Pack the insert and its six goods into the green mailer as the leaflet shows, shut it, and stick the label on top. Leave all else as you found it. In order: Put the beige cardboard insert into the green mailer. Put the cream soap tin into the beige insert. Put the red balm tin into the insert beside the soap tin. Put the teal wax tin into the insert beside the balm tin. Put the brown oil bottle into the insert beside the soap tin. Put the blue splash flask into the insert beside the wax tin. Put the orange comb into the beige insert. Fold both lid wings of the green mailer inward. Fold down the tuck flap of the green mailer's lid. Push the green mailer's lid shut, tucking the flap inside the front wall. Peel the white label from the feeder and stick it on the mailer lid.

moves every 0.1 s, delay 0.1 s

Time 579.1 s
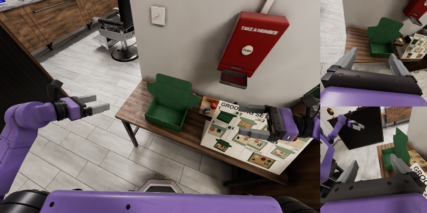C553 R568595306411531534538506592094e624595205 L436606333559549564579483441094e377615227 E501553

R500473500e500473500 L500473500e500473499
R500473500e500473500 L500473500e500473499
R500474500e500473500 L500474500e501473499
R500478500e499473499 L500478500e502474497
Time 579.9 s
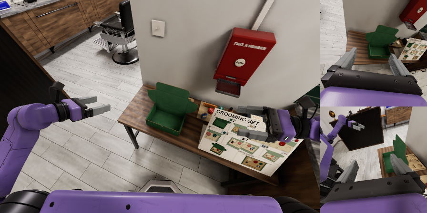C553 R567597306411531534538506592094e624596205 L436608333559549564579483441094e377616226 E501553

hold
R500499500
R498496502501500501500
R494489506503499504500e504497506
R488480511507498507500e507494513
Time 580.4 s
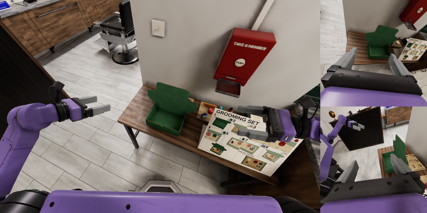C553 R567596306411530534538506592094e624595205 L436607333559549564579483441094e377615226 E501553

R483470518510497511500e511491519
R479460525512498515500e514487527
R476452532514499518500e516483534
R475447540514502520500e517479539
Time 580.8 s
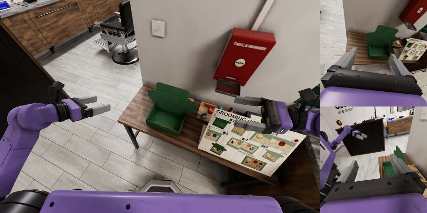C553 R562587312407516534535500594094e627593210 L436607333559549564579483441094e377615226 E501553

R474445548514505521500e516476547
R474448557511510520500e514471552
R473456566508514517500
R471469574503519512500
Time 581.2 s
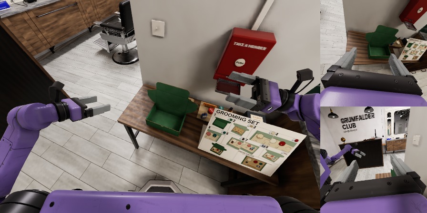C553 R554570327408491539539495592094e632586225 L436607333559549564579483441094e377616226 E501553

R469487579497523504500
R467507580492525496500
R465528575487525486500e487457564
R463549565482522477500
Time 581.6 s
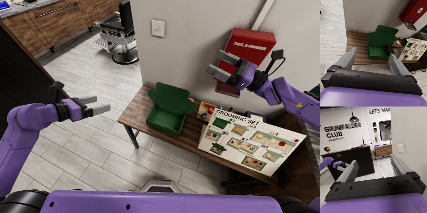C553 R544566351420488559559499581094e633574245 L436607333559549564579483441094e377615226 E501553

R462566551478518468500e472454562
R463579533475513461500e466455558
R465586512472506456500e461458554
R469588491470499453500e457460549
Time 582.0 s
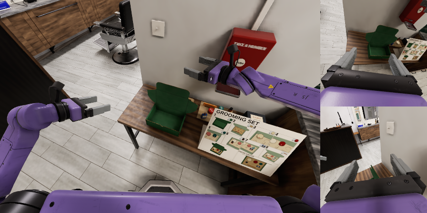C553 R532585367435526571572494569094e625560265 L436607333559549564579483441094e377615226 E501553

R475584473469493454500e454462543
R480576458469488457500
R485564450469485461500
R489552445470484466500e456474526
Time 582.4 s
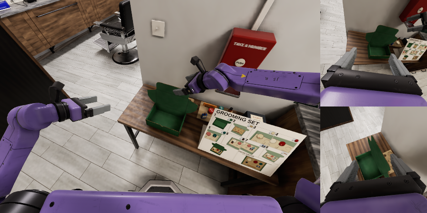C553 R524611360456574551562484577094e612548279 L436607333559549564579483441094e377615226 E501553

R492539446472484472500e458478522
R495529450476485478500e463481516
R497520457480487483500e470486512
R498513467484490488500e477490509
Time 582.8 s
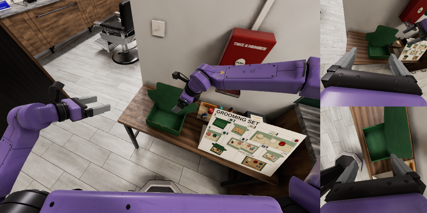C553 R521624343476595520543492590094e599541286 L436607333559549564579483441094e378615226 E501553

R499507478489493492500
R499503488
hold
hold
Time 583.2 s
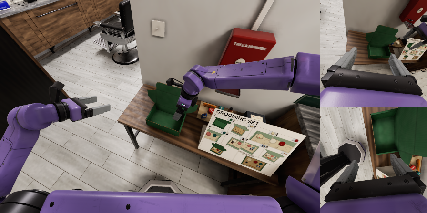C553 R521627336484598507536500593094e593538289 L436608333559549564579483441094e378616226 E501553

hold
hold
L489506512495498505460
L478513524490496509460e474458523
L468518536486493514460e464432534
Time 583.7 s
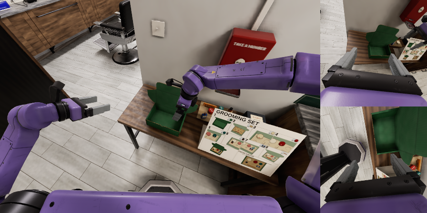C553 R521627336484598507536500593094e592538289 L434608335557551564580483442077e377615227 E501553

L463521541484492516489e466415541
L461521543484492517500e475410545
L461520543483492517500
R501500500 L461520543483492517500
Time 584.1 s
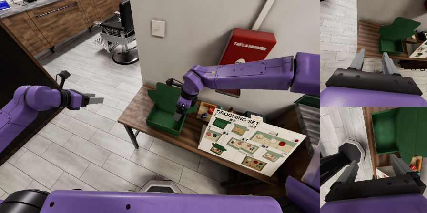C553 R521627336484598507536500593094e592538289 L423615347543570557586488451050e367592238 E501553

L460520542483491518500
L461520541484492517500
L464517538485492516500
L475512528489495511500
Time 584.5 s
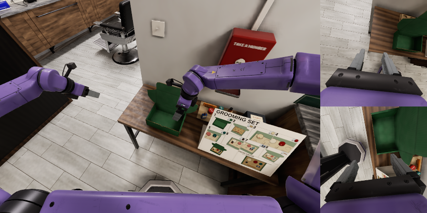C553 R521627336484598507536500593094e592538289 L411621360524586545592495460050e367565255 E501553

L486506516494497507500
hold
hold
hold
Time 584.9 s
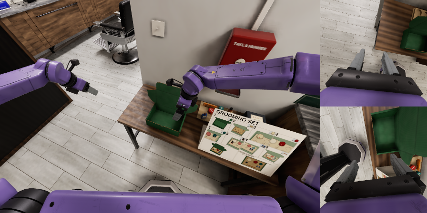C553 R521627336484598506536500593094e592538289 L406624365515591539593500464050e373556265 E501553

hold
R500498500 L501498500
R500491500e499491500 L501491500e499493499
R500483500e499483500 L500483500e499485500
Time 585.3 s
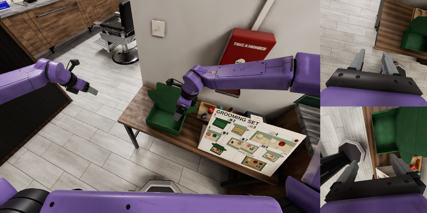C553 R521627336484598506536500593094e592538289 L406624365515591539593500464050e373556265 E501553

R500477500e499477500 L500477500e499478500
R500479499e500479501 L500479499e500479500
Re500486501 Le500486500
hold
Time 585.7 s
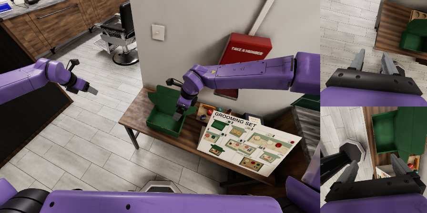C553 R521627336484598507536500593094e592539289 L406623366515591539593500464050e373557266 E501553

hold
hold
R500499500 L500499500
hold
hold
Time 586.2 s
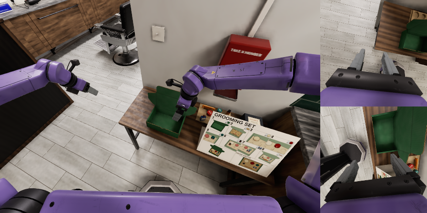C553 R521627336484598506536500593094e592538289 L406624365515591539593500464050e373556265 E501553

B504500500
B514500499
B529500498
B543500497
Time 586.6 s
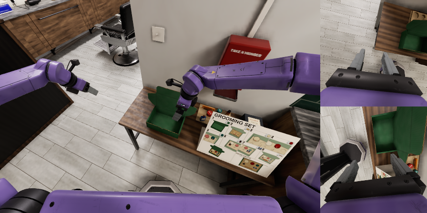C553 R521627337484598507536499593094e592538290 L406623366515590540593500464050e373556267 E501553

B555500496
B562500495
B564500494
B560500495
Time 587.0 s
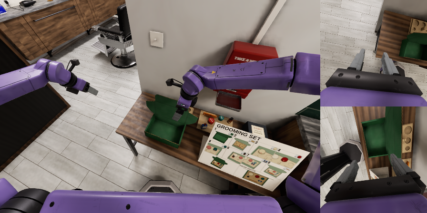C553 R521627336484598507536500593094e592538289 L406624365515591539593500464050e373556265 E501553

B553500495
B542500497
B528500497
hold
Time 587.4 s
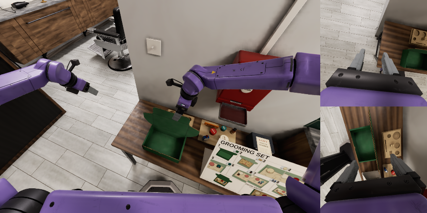C553 R521627336484598506536500593094e592538288 L406624365515591539593500464050e373556264 E501553

hold
hold
hold
hold
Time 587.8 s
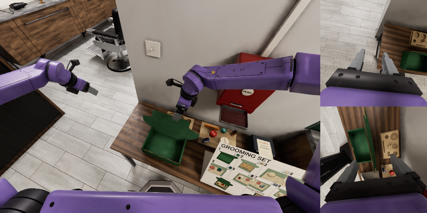C553 R521627336484598507536500593094e592538289 L406624366515591539593500464050e373556266 E501553

hold
hold
hold
hold
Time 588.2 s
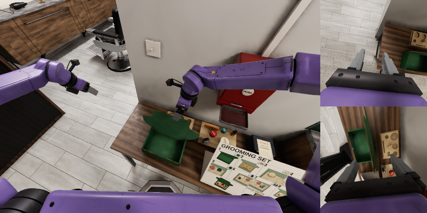C553 R521627336484598506536500593094e592538288 L406624365515591539593500464050e373556265 E501553

hold
hold
hold
hold
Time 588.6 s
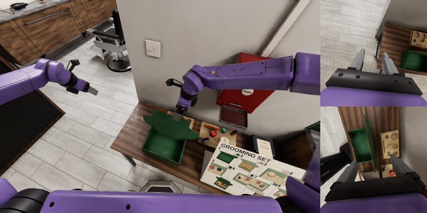C553 R521627336484598507536500593094e592538289 L406624365515591539593500464050e373556266 E501553

hold
E490502
E465507
E431513
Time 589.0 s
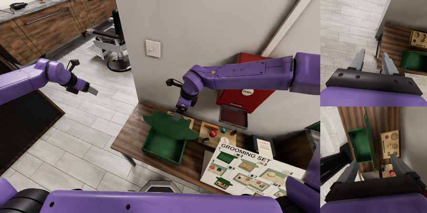C553 R520627336484598506535500594094e592538289 L405624365515591539593500464050e373556265 E501553

E402519
E389521
E397520
E426514
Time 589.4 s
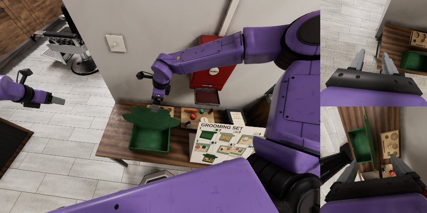C557 R486626338483598501504500600094e569537316 L368623329502591542600500496050e369555224 E483557

hold
hold
hold
hold
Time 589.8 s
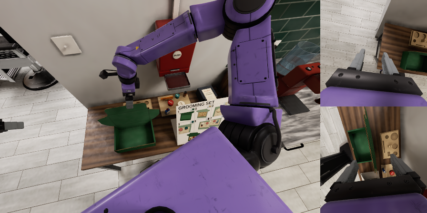C559 R460625332483598497479500598094e546536332 L348622294491591541598500521050e375554193 E468560

hold
hold
R497502516500500500460
R493505532500500500460
R489515547500500500460
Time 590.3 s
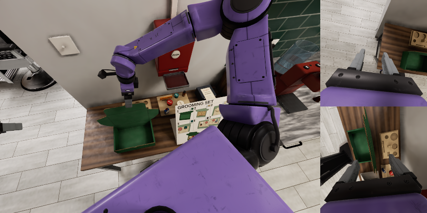C560 R459625333483598497478500598086e545536332 L348622293491591541598500521050e375554192 E468560

R488527552500500500486
R489541549
R491551542
R494560533
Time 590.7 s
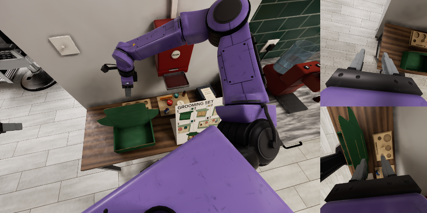C560 R456634349483599496478500598042e541543336 L348622293491591541598500521050e375554192 E468560

R496564525
R497568518
R498569514
R498570511e480543503
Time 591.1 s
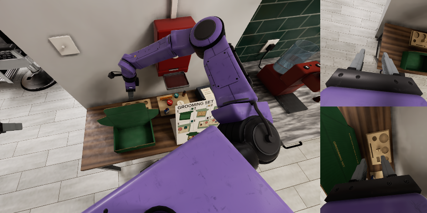C560 R454654357483599496478500598042e534556339 L348622293491591541598500521050e375554192 E468560

R499570510e480546501
R499569509e479546498
R499567508
R499560506
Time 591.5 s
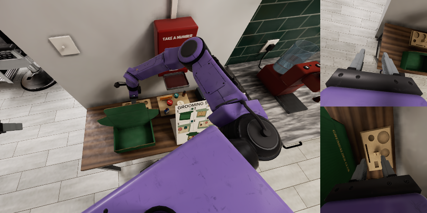C560 R454673360483599496478500598042e528571340 L348622293491591541598500521050e375554192 E468560

R499550503
R499533501
R500518500
hold
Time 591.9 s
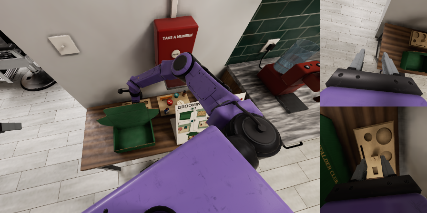C560 R453690362483598496478500598042e523583338 L348621293491591541598500521050e375554192 E468560

hold
hold
R500510501
R500520501500501500500
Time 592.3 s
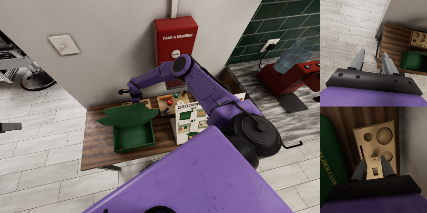C560 R453691362483598496478500598042e523584338 L348621293491591541598500521050e375554192 E468560

R500530501
R500532500
R500529500
R500524500
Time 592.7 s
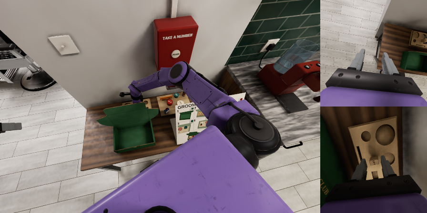C560 R453699362483598496479500598042e521591336 L348621293491591541598500521050e375554192 E468560

R501515500
hold
hold
R500501500500500500460
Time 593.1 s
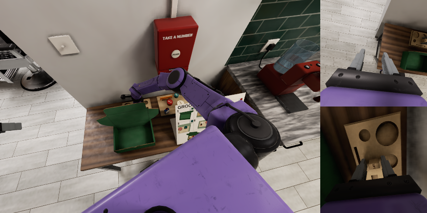C560 R453704362483598496479500598042e519596333 L348621293491591541598500521050e375554192 E468560

R500501500500500500460
R500500500500500500460
hold
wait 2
R500483500
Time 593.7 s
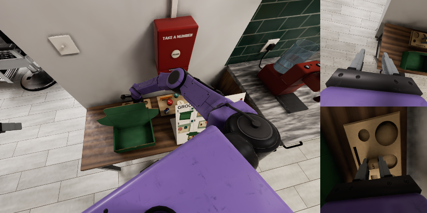C560 R453704362483598496479500598030e519596333 L348621293491591541598500521050e375554192 E468560

R500464500
R500444498
R500433494
R500427492e517439513
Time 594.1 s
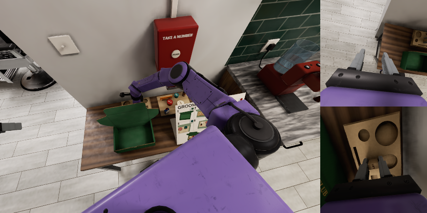C560 R453696362483598497479499598030e522589336 L348621293491591541598500521050e375554192 E468560

R500424491
R500424491
R500424490
R500424490
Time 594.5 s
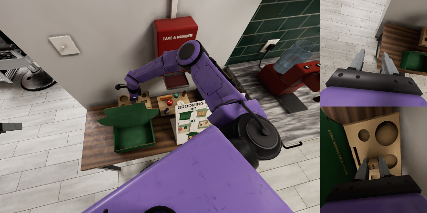C560 R453674360483598497479499598030e527571340 L348622293491591541598500521050e375554192 E468560

R500424489
R500425487
R500425485e516456490
R502427480e516457488
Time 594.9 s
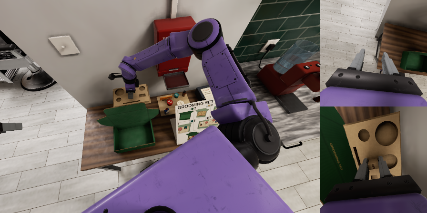C560 R453651357482598497479499598030e534556339 L348622293491591541598500521050e375554192 E468560

R503429474499500499500e517458486
R506434465e519461485
R508441456e520464484
R511454445e520468484
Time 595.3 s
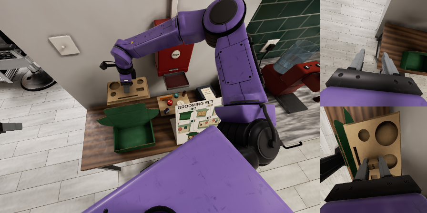C560 R454629350483598497479500598030e540543335 L348622293491591541598500521050e375554192 E468560

R513468436e518472484
R515485431
R516500429
R516515429
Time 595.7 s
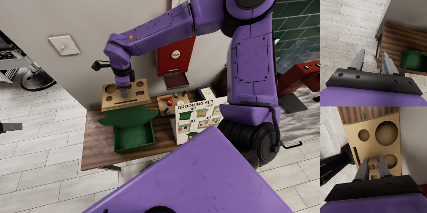C560 R458617332483598497479500598030e546533330 L348622293491591541598500521050e375554192 E468560

R514526432
R512538438
R508547446e469500497
R505557457500500501500
